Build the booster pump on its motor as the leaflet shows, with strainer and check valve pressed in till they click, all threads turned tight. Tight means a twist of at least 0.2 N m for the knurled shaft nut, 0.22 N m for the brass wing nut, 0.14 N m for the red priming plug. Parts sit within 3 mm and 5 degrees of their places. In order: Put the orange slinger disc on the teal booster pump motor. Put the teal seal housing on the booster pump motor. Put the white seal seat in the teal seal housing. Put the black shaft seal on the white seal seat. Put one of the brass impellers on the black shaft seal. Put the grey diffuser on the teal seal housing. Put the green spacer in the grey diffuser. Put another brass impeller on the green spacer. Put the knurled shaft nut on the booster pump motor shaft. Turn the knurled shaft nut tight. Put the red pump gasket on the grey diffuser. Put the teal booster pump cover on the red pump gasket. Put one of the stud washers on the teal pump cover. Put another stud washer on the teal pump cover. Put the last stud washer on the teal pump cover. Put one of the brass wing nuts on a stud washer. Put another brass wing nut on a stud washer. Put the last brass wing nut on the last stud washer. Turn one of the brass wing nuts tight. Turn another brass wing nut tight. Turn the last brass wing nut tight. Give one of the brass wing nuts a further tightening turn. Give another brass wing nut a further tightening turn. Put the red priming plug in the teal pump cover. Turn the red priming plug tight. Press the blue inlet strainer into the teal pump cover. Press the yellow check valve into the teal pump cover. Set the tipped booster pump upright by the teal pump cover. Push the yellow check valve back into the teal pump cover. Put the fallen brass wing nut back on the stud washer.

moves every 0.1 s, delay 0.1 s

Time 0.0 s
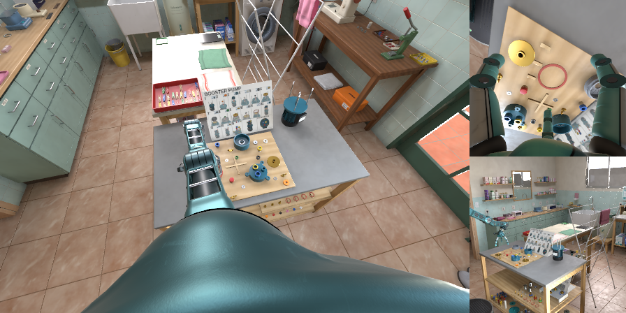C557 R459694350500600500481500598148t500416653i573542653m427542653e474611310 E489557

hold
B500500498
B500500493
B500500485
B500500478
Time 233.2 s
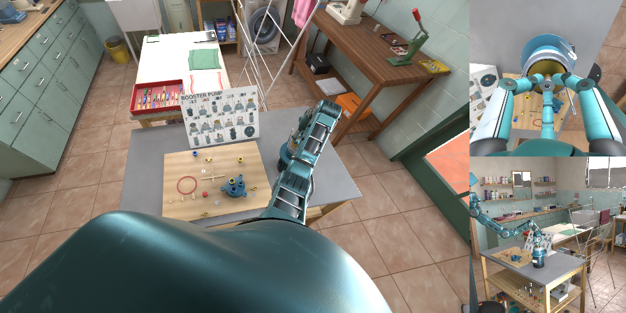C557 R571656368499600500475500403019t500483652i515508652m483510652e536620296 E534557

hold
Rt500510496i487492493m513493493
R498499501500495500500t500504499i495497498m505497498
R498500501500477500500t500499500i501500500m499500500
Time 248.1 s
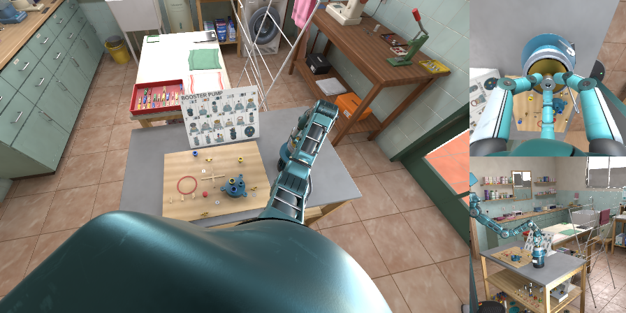C557 R570656368500600500481500402023t500481652i518510653m483510652e536620296 E534557

R501501500500448501500i500500499
R500501500500448501500
R500500500500449501500
R500499500501458501500
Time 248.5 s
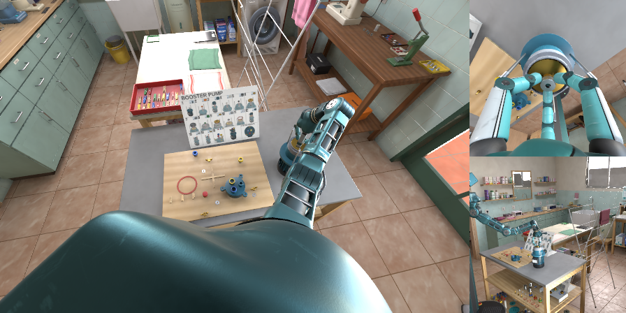C557 R570657368500600499552499415026t500479652i518510652m481511652e544612299 E534557

R500499500501469501500
R500500501500475500500
R501499501500476500500
R500499500500481500500t500499500i501501500m499500500
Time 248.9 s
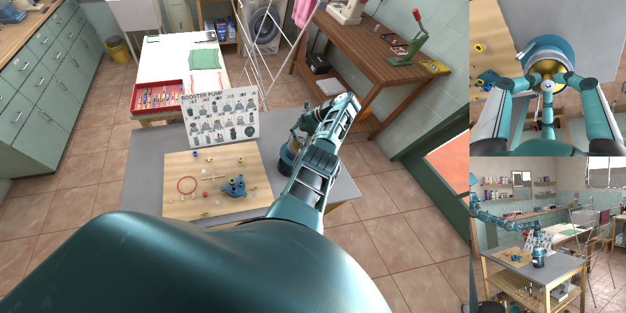C557 R570657368500600500588500452026t500479652i518511652m481511652e549598305 E534557

hold
hold
hold
Rt500499500i501500501
Rt500504500i497498501m504498500
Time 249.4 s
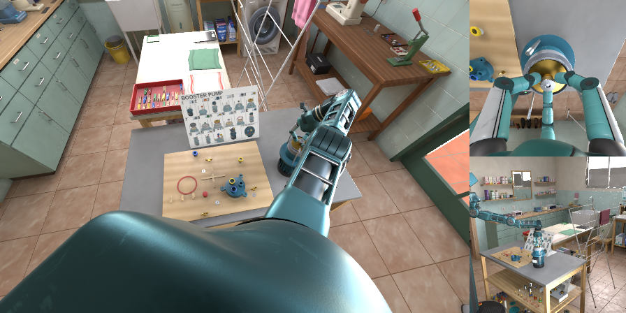C557 R570656368500600500594500467028t500478652i519511652m480511652e551588308 E534557

R500500500500501500500
Ri496497500m504498500
R500500500500502500500i495497500m500500499
R500501500500508500500t500499500i497499499m500500499
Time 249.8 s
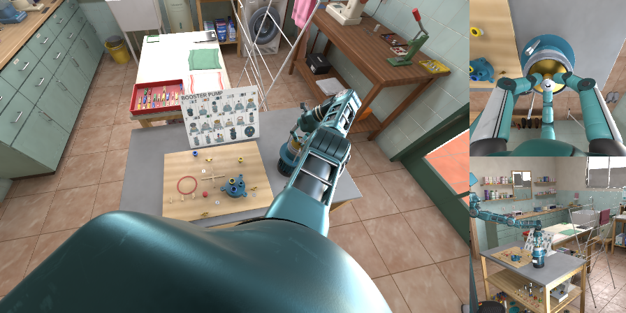C557 R570656368500600500594500466023t500481652i517510653m482510653e551589308 E534557

R500501500500518500500t500505498i494496497m507496497
R500500500500525500500t500509496i489494494m514492494
R500500499500528500500t500514494i484491491m519489491
R500500499500536500500t500511495i486492492m516491492
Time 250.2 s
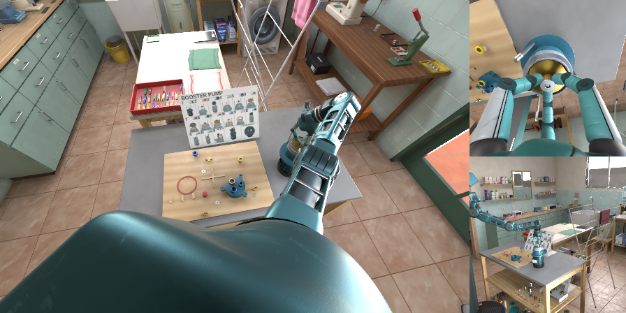C557 R570656368500600500581500442020t500482652i515509652m483510652e548601304 E534557

R500500499500545500500t500508496i489494494m512493494
R499500499500551500500t500509496i488493493m513492493
R499500499500552500500t500511495i486492492m515491492
R499500500500552500500t500512494i485491491m516490491
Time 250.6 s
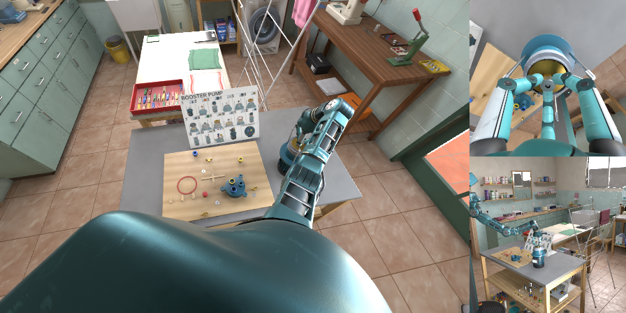C557 R571657368499600500528500404020t500482652i515509652m483510652e542614298 E534557

R499500500500551499500m516490491
R499499500500535499500m516490491
R498499500500515499500m516490491
hold
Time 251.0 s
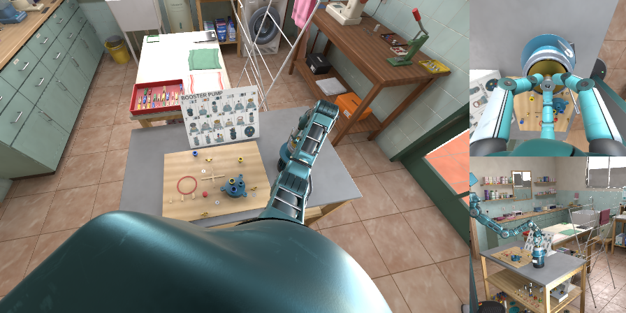C557 R571657368500600500470500405019t500482652i515508652m484510652e536620296 E534557

hold
Rt500510496i487492493m514491493
R499500500499495500500t500504498i494497497m506496497
R499500500499477500500t500499500i501500500m499500500
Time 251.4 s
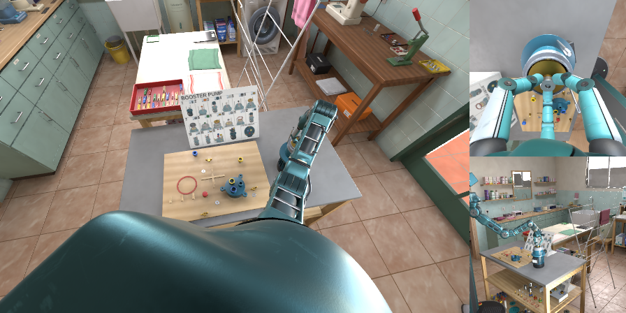C557 R570657368500600500469500405019t500482652i515509652m483510652e535621296 E534557

R499500500500458500500
R499500500500449500500t500499500i501501500m498501500
R501500500500447500500t500498500i501500500m498501500
R501500501500447501500t500498500i501500499m498501500
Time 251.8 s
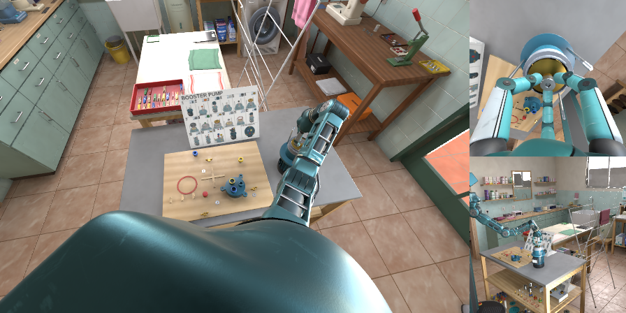C557 R570657368501600499528499404024t500480652i518510653m482510652e540617297 E534557

R500500501500449501500
R500499500500460501500
R500499500501471501500i502501500
R500499500500476500500
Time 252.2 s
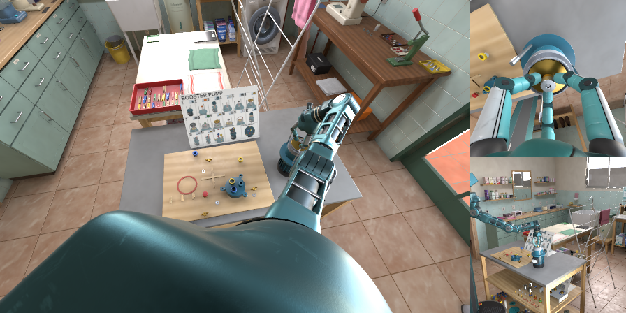C557 R570657368500600499578500437027t500478652i518510652m481511652e547604302 E534557

R501500500500477500500
R500499500500482500500t500499500
R500499500500491500500m499500500
hold
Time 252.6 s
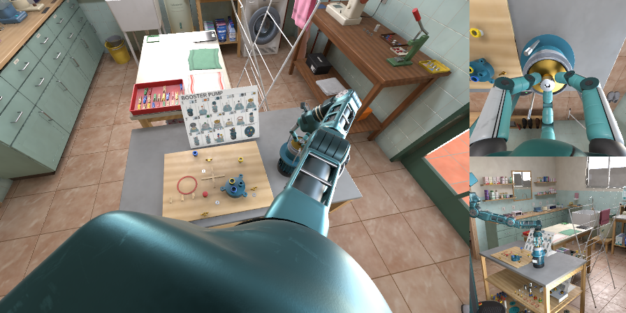C557 R570656368500600500594500467028t500478652i520511652m481511652e551590308 E534557

Rt500499500
hold
hold
R500500500500501500500t500502500i498499500m502499500
Rt500504500i496498500m504498500
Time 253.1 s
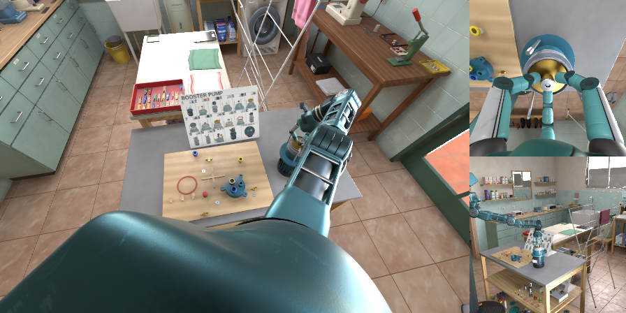C557 R570656368500600500595500468029t500477652i520511652m480512652e551588308 E534557

R500501500500502500500
R500500500500504500500t500504500i496498500m504497500
R500500500500513500500t500504500i496498500m500500499
R500500500500522500500t500501500i499499500m502499499
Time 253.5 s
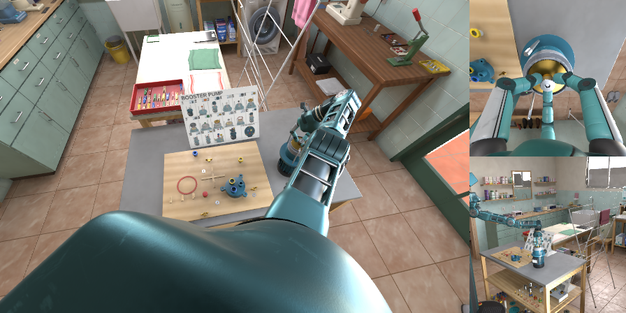C557 R571656368500600500593500464023t500481652i517510652m482510653e550591308 E534557

R499501499500527500500t500504498i493496497m509495496
R500501499500532500500t500509495i487493492m515491492
R500501499500541500500t500512494i483491490m518490491
R499500500500548500500
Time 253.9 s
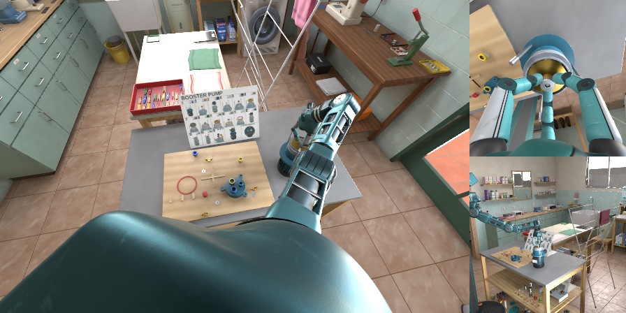C557 R571656368500600500573500432020t500482652i516509652m483510652e547606302 E534557

R499500500500551500500
R499500500500552500500
R499500500500552499500
R499500501500544499500m516491491
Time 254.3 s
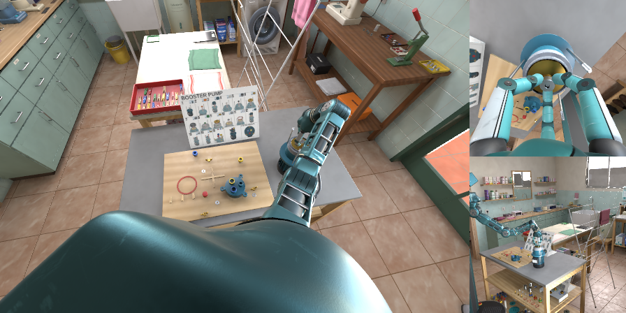C557 R571657368499600500510500400019t500482652i515509652m484509652e540618297 E534557

R499500501500525499500
hold
hold
R499500501500499500500t500509496i487493493m514492493
